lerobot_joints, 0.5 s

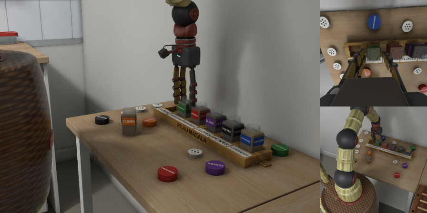R joints -30 37 35 75 -1 30 9, 591 316 82, 5 2 -100, 37 -93 0, 56. Torso joints 322. Base. Camera 325 -761 416, 16 94 -31, 99 -16 1
{"j1.pos": -29.5, "j2.pos": 36.6, "j3.pos": 35.2, "j4.pos": 74.5, "j5.pos": -0.9, "j6.pos": 30.3, "j7.pos": 8.8, "grip.pos": 42, "t1.pos": 322.1, "forward.pos": 0.0, "left.pos": 0.0, "turn_left.pos": 0.0}

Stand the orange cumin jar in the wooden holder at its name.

{"j1.pos": -30.0, "j2.pos": 31.2, "j3.pos": 35.9, "j4.pos": 78.9, "j5.pos": -1.2, "j6.pos": 30.8, "j7.pos": 12.5, "grip.pos": 47, "t1.pos": 322.2, "forward.pos": 0.1, "left.pos": 0.1, "turn_left.pos": 0.0}
